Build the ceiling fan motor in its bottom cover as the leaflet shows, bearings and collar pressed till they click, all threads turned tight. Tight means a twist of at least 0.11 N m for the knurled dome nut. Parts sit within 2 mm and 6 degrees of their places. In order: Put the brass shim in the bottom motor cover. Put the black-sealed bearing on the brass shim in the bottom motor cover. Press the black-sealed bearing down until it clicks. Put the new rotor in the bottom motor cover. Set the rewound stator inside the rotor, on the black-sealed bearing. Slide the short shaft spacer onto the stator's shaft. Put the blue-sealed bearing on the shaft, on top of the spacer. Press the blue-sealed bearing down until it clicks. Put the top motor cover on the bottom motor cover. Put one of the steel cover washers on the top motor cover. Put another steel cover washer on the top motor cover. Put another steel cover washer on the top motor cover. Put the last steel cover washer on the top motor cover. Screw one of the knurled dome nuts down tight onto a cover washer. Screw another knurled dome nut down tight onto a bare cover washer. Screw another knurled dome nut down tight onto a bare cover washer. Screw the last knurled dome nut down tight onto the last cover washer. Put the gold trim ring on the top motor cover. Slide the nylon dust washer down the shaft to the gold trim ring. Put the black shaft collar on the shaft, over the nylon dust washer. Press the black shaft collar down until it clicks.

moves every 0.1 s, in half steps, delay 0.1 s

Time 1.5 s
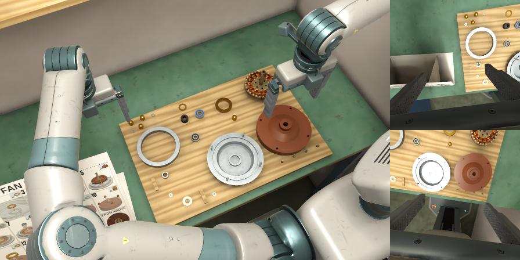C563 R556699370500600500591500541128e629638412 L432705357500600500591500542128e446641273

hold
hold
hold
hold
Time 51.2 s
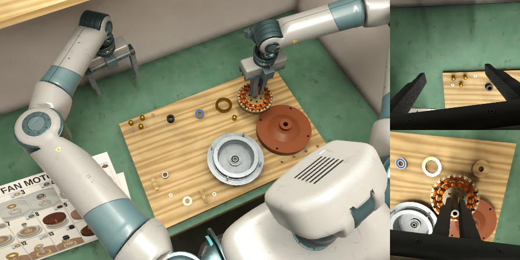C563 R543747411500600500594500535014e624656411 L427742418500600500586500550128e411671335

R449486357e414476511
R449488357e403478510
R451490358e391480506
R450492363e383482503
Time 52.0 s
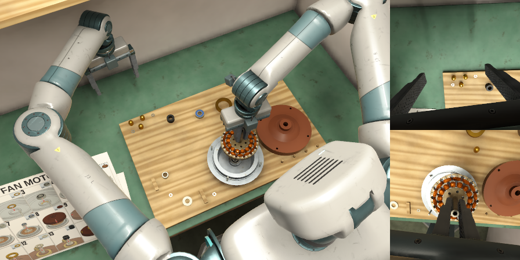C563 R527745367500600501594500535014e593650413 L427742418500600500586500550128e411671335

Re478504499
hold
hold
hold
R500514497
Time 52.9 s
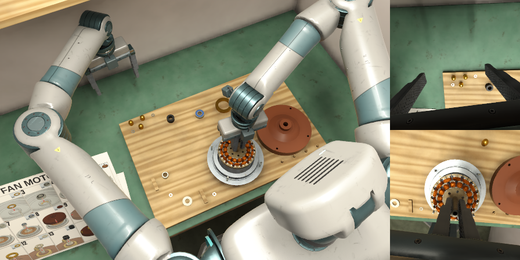C563 R525751363500600500594500535014e586655414 L427742418500600500586500550128e411671335

R501528498e492522501
R502520497e493518500
R502518497e499516502
R502518497e499516502
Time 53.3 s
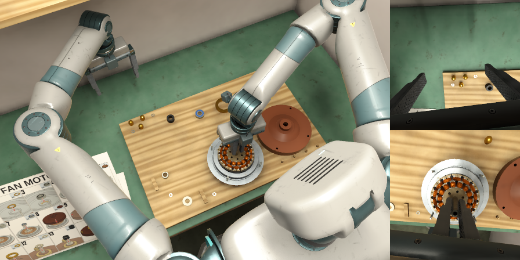C563 R525758363500600500594500535014e585660414 L427742418500600500586500550128e411671335

R502518497e499512502
R501516498e497510500
R500514497e494506501
R500510497
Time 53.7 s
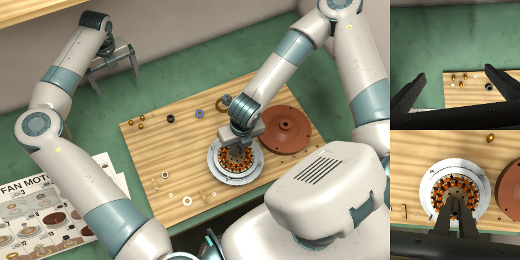C563 R525762363500600500594500535015e584663415 L427742418500600500586500550128e411671335

hold
hold
hold
hold
R502502497500500500519
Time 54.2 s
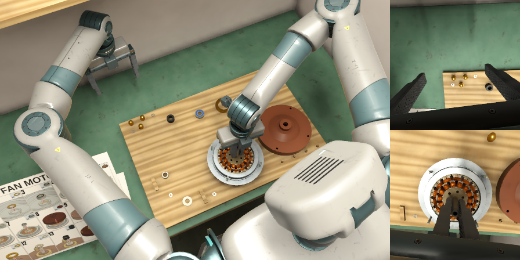C563 R525763363500600500594500535014e583664415 L427742418500600500586500550128e411671335

hold
R502504497
R501504498
hold
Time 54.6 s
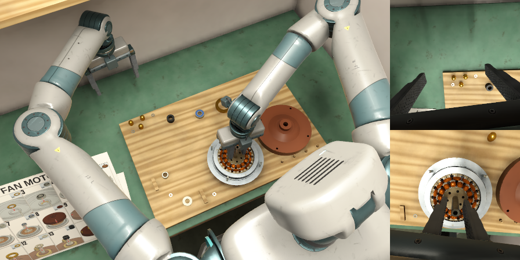C563 R525763363500600500594500535033e583664415 L427742418500600500586500550128e411671335

hold
hold
R501476498
R500450497
R488418496
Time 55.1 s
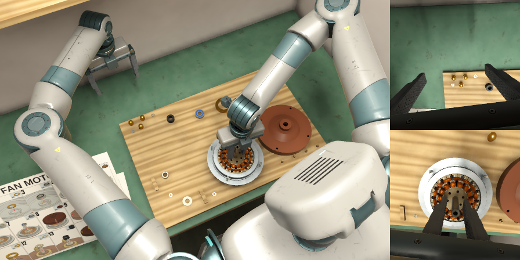C563 R525763363500600500594500535033e583664415 L427742418500600500586500550128e411671335

R472404491
R435428484e447444480
R399466475500500500496e405472477
R374510468e373508473
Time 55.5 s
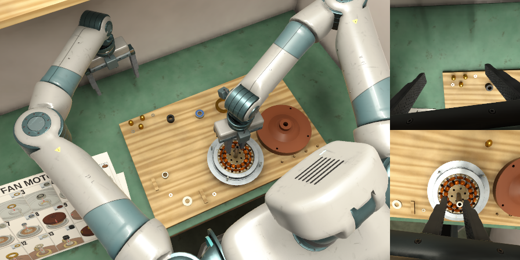C563 R521750362500600500594500535033e582654413 L428742418500600500586500550128e411671335

R365538467e366530469
R365554467
R367560468
R367564468
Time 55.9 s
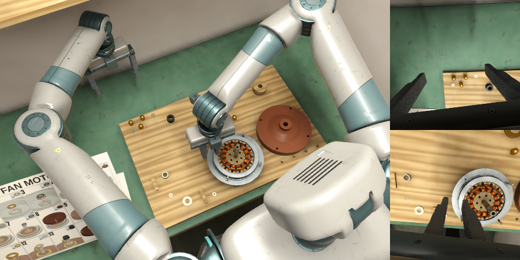C563 R501753358501600500594499535029e562656408 L427742418500600500586500551128e411671335

R367566468
R370566470
R379564472
R404558478
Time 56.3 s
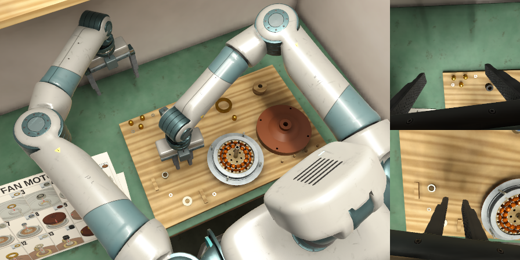C563 R480763353501600500594499535029e543666401 L427742418500600500586500550128e411671335

R435550484
R464534491
hold
R496508499
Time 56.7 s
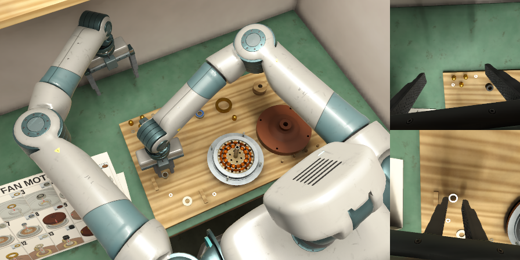C563 R467771350501600500594499535029e532674395 L427742418500600500586500550128e411671335

hold
hold
hold
hold
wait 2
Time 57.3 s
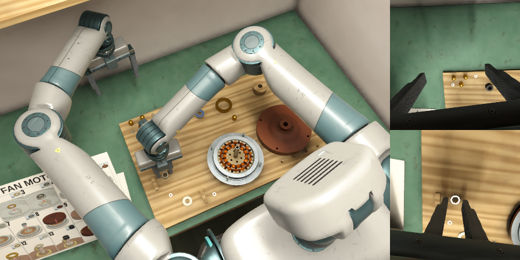C563 R466772350500600500594500535029e532675394 L427742418500600500586500550128e411671335

R503502500
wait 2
R503516500
R503532500e496516499
R503542500e495522496
R501540498
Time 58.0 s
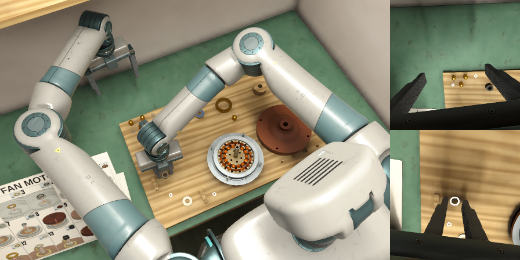C563 R467775350500600500594500535029e532676394 L427742418500600500586500550128e411671335

R501530498
hold
hold
hold
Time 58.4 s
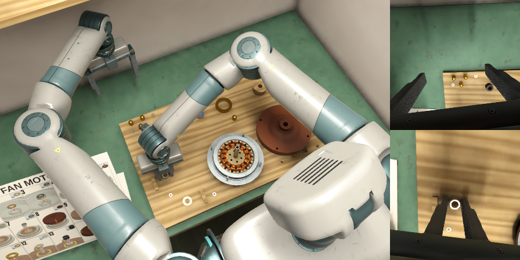C563 R466779350500600500594500535029e531679394 L427742418500600500586500550128e411671335

hold
R503500500500500500470
hold
hold
hold
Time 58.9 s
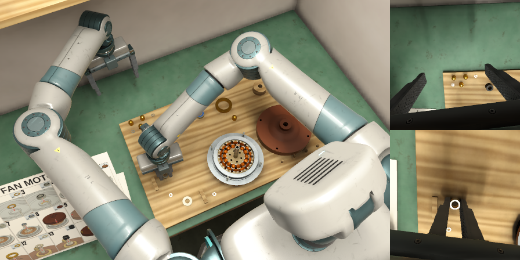C563 R467779350500600500594500535021e531679394 L427742418500600500586500550128e411671335

R504490501
R509472502
R528452506
R556436515
R585430523
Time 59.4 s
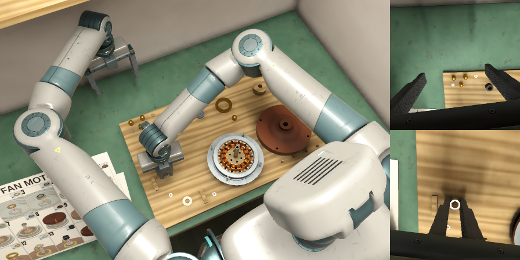C563 R467777351500600500594500535021e532676395 L427742418500600500586500550128e411671335

R604430531
R614434531
R619436531e604440548
R619436531e610436543
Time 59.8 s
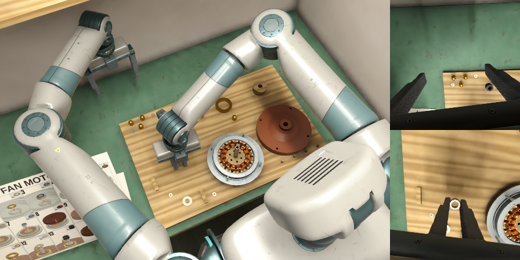C563 R482765355499600500594500535021e545667402 L427742418500600500586500550128e411671335

R620436533
R620438533
R620438533
R619444531
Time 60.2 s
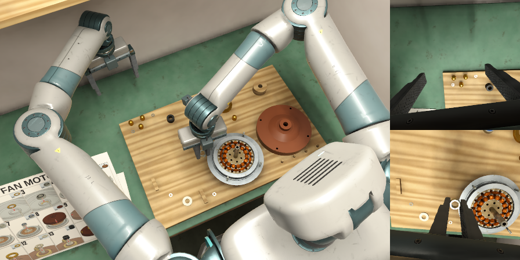C563 R500754360499600500594501535021e563657409 L427742418500600500586500550128e411671335

R616450529e626462519
R601468525e612470514
R577488520
R550504513
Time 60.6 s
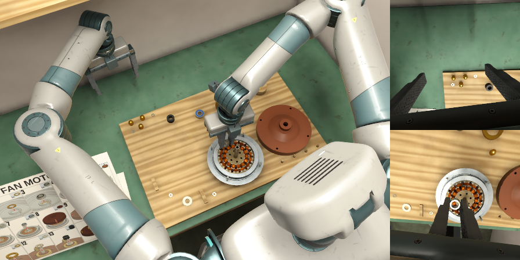C563 R518746365499600500594501535021e583651412 L427742418500600500586500550128e411671335

R525508506
hold
hold
hold
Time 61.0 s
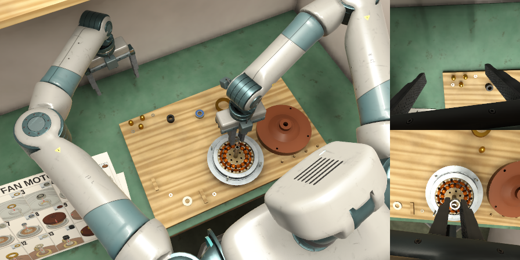C563 R524746367500600500594500535021e589651413 L427742418500600500586500550128e411671335

hold
hold
R500502497
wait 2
R505510484
R509518474
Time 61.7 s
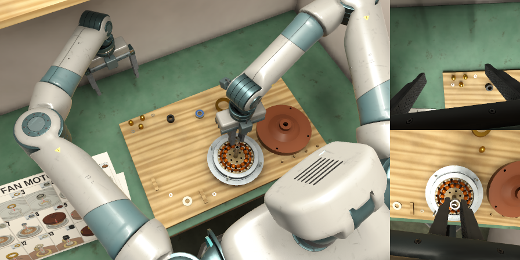C563 R524747367500600500594500535021e589651413 L427742418500600500586500550128e411671335

R509522472
R507520480
R504520488
R504518495
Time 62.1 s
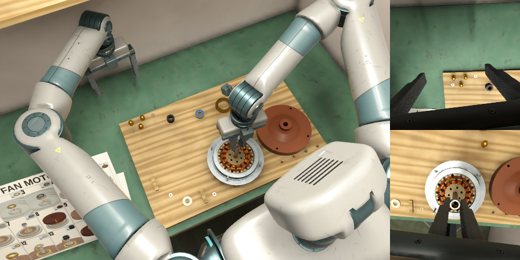C563 R525750364500600500594500535021e587653413 L427742418500600500586500550128e411671335

R502514497
hold
hold
hold
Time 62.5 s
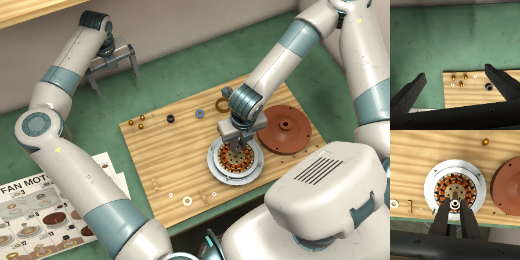C563 R525751363500600500594500535021e586655414 L427742418500600500586500550128e411671335

R501518498
R501538498
R501562498e485544506
R501574498
R501574498
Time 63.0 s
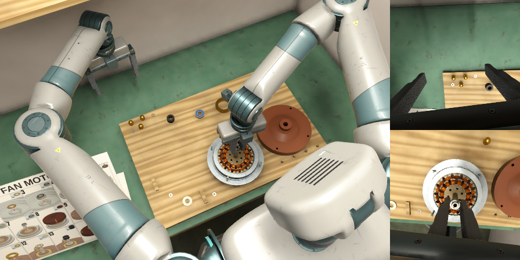C563 R525755363500600500594500535021e585658414 L427742418500600500586500550128e411671335

R500568497
R500552497
R501538498
hold
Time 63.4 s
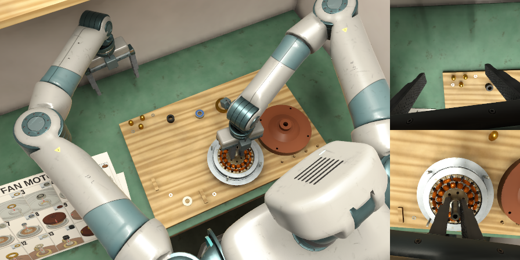C563 R525767363500600500594500535021e583667415 L427742418500600500586500550128e411671335

hold
hold
hold
R501502498500500500510
R501502498500500500508
